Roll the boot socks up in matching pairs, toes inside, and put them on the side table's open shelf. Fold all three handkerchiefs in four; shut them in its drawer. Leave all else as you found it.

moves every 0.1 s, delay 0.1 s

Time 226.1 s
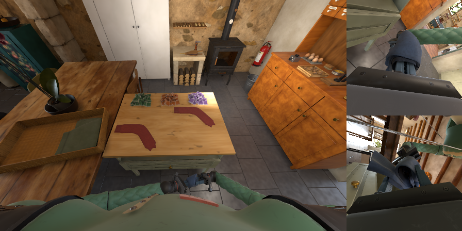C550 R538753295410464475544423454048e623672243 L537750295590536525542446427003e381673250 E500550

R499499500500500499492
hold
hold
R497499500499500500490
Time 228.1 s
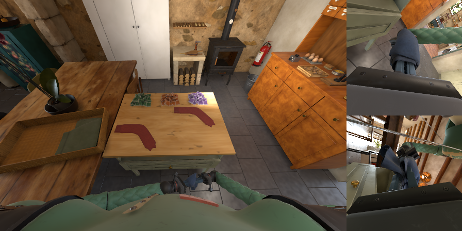C550 R539753295410464475544423454015e623672243 L536751295590537525542446428004e380672250 E500550

hold
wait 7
L502497499501501499510
L500496498501501498508
L499496498499500497500
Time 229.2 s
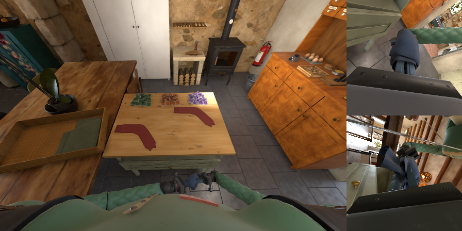C550 R539753295410464475544423454015e623672243 L536751295590537525542446427009e380672250 E500550

L499495498496499497500
L499495498493498497500
L500496498491497496500
L499495498490496496500
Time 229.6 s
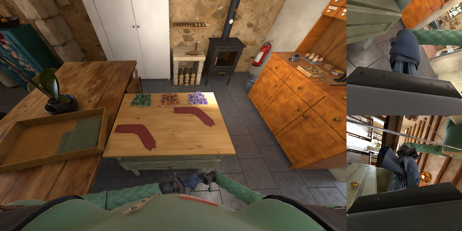C550 R538753295410464475544423455014e623672243 L535750295590536525543441432008e379671251 E500550

L497495498490496496500
L495494497490497496500
L493493496491497496500
R501501501 L492492496492497496500
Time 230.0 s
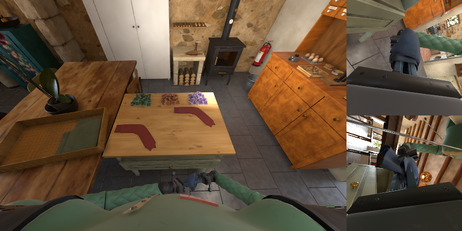C550 R537752295411463475544423455014e623672243 L534750294590536525544429445008e377670251 E500550

L491492496493498497500
L490492496
L490493497499500498500
L492495497
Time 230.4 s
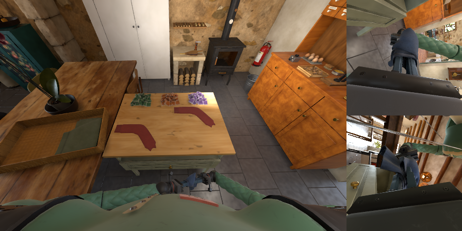C550 R538753295410464475544422455013e623672243 L531748293590536524544424452011e374669251 E500550

L492496498
L495497498
L497497499
L499498499
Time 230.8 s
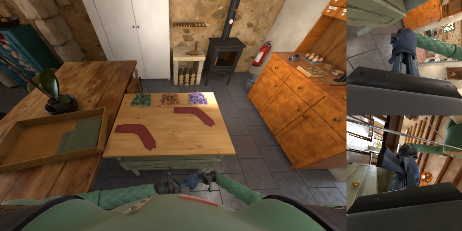C550 R538753295410464475543422455013e623672243 L528747292590535524543423452011e371667252 E500550

hold
hold
hold
L498498499
L496497498
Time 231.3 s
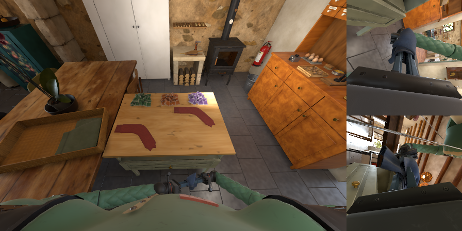C550 R538753295410464475543422455013e623672243 L527746292591535524542423452012e371667252 E500550

L493496497
L489495497
L486494496
L484493495
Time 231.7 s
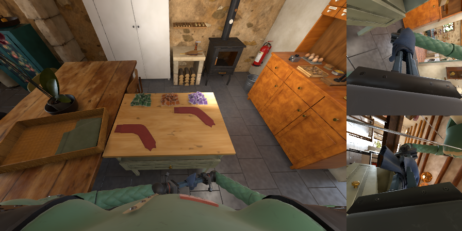C550 R538753295410464475543422455013e623672243 L523745291590535524543423452012e367664251 E500550

L485491495
L484491495500500500505
L486489495
L487488496500500500511
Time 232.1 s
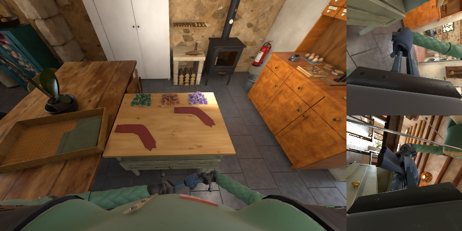C550 R538753295410464475543422455013e623672243 L517741289590535524543423452017e361660249 E500550

L488487496
L489486496500500500504
L491487496
L494488497
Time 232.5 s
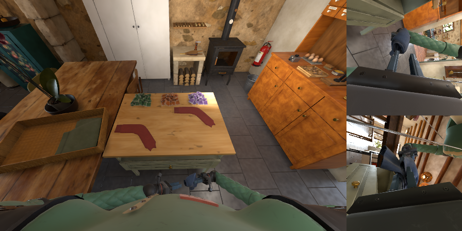C550 R538753295410464475543422455013e624672243 L512736288590535524543423453028e356657247 E500550

L495492498
L497495499
L499497499
L500498500500500500503
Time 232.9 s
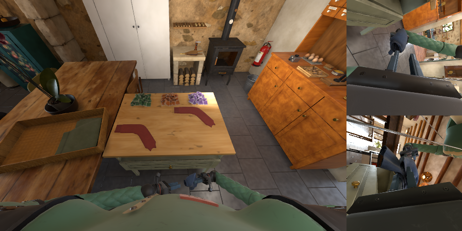C550 R538753295410464475543422455013e624672243 L511733288590535524543423452028e354655246 E500550

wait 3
L500499499
hold
hold
R500499499502501501500
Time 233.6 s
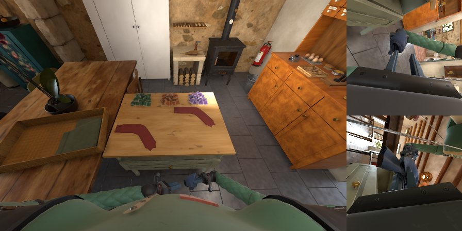C550 R538753295410465475543422455013e624672243 L511733288590535524543423453031e354655246 E500550

R500499499504502501500
R500499499508503502500
R500499500511505503500
R500499499514506504500
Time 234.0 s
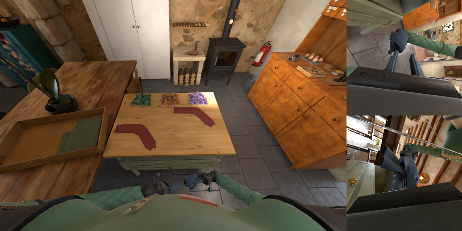C550 R538753295410465476543429444013e623672241 L511733288590535524543423453031e354655246 E500550

R500499499516506505500
R500498500517507505500
R500499500517507505500
R500499499518507505500
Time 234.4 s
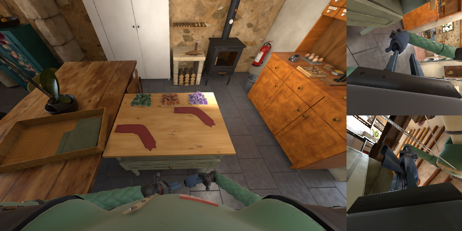C550 R538753295410464476541448425013e621673239 L511733288590535524543423453031e354655246 E500550

R500499499518507505500
R500499499518507505500
R500499499518507505500e496501499
R500498500517507505500
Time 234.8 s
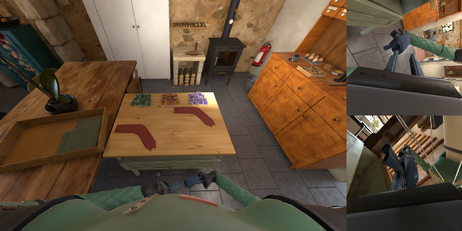C550 R538753295410464476536469412013e619674237 L511733288590535524543423453031e354655246 E500550

R500498500517507505500
R500499499517506505500
R500499499518507505500
R500499499518507505500
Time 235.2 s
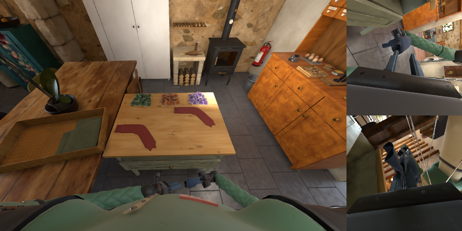C550 R538753295410464476527498404013e617675235 L511734288590535524543423453031e354655246 E500550

R500499499517507505500
R500499500517507505500
R499499500517507505500
R500499500516506504500
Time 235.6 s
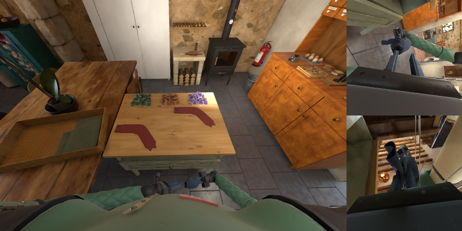C550 R538753295410464476516525404013e615676233 L511734288590535524543423453031e354655246 E500550

R500499499513505503500
R500498499510504503500
R500498499506502502500
R500499499503501501500
